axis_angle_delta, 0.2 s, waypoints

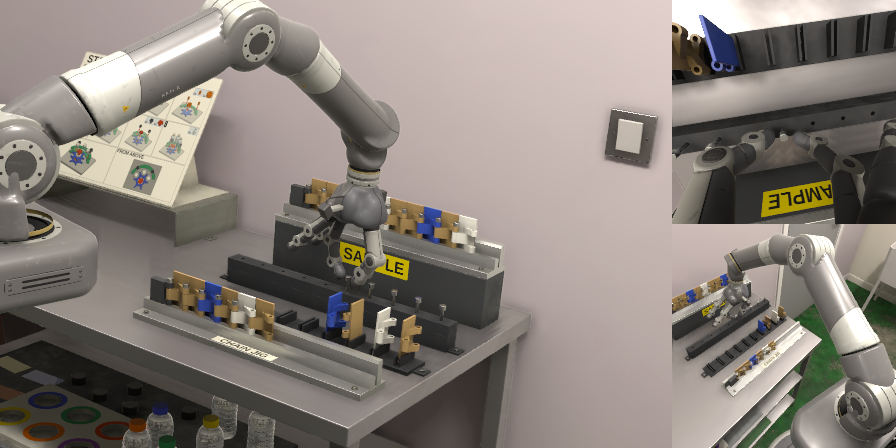R 752 26 88, 0 8 -100, -3 100 8, 23, tips 0 -25 176, 30 124 157, 0 22 178, -30 125 157. Base. Camera -623 -1369 775, 66 69 -29, 74 -67 8

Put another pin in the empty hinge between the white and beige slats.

position: -0.1 0.0 -0.1; rotation: 0.81 -0.57 -0.15 0.2; gripper: 1.3; thumb: 0.0 0.5 0.0; index: 0.0 0.0 0.0; middle: 0.0 -0.4 0.0; ring: 0.0 0.0 0.0
base: 0.0 0.0 0.0
